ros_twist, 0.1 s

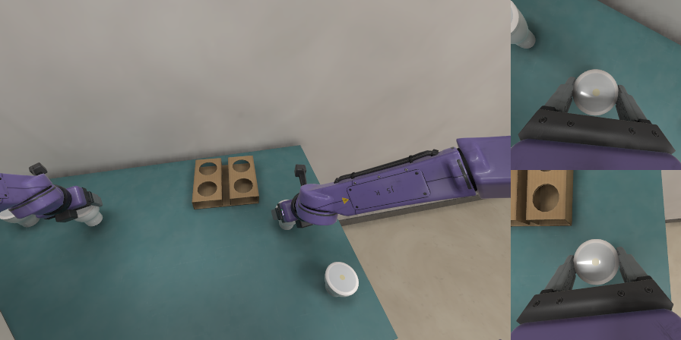R 491 -88 80, 47 15 -87, 31 -95 0, 73. L 490 503 87, 44 23 -87, 46 -89 0, 73. Base. Camera 130 2 640, 68 1 -73, 2 -100 0

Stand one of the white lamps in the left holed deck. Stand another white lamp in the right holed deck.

right_twist: {linear: {x: 0.038, y: 0.042, z: 0.093}, angular: {x: -0.01, y: 0.02, z: 0.08}}
right_gripper: {position: 0.060}
left_twist: {linear: {x: 0.103, y: -0.156, z: 0.082}, angular: {x: -0.01, y: 0.01, z: -0.25}}
left_gripper: {position: 0.060}
cmd_vel: {linear: {x: 0.000, y: 0.000}, angular: {z: 0.00}}
